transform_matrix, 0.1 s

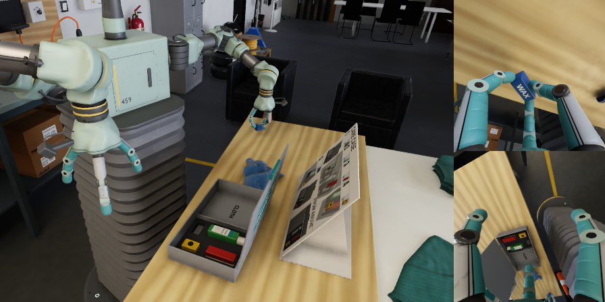R 396 -309 333, 0 0 -100, -86 50 0, 142, tips 0 -82 147, 71 41 147, -71 41 147. L 206 592 79, -3 1 -100, 96 -28 -3, 35, tips 0 6 145, 31 -17 146, -30 -17 147. Base. Camera 917 -575 737, -53 68 -51, 77 63 4
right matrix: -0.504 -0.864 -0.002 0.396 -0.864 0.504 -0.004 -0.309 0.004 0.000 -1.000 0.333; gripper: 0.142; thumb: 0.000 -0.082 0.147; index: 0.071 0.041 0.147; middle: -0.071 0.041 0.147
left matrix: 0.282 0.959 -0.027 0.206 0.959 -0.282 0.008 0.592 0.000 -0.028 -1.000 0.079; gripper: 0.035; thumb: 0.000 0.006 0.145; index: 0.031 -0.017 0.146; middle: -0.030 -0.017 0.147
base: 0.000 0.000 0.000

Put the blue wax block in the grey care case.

right matrix: -0.504 -0.864 -0.003 0.395 -0.864 0.504 -0.003 -0.309 0.004 0.001 -1.000 0.333
left matrix: 0.223 0.974 -0.043 0.234 0.975 -0.223 0.015 0.510 0.005 -0.045 -0.999 0.092; gripper: 0.020; thumb: 0.000 0.000 0.142; index: 0.019 -0.012 0.143; middle: -0.019 -0.011 0.143
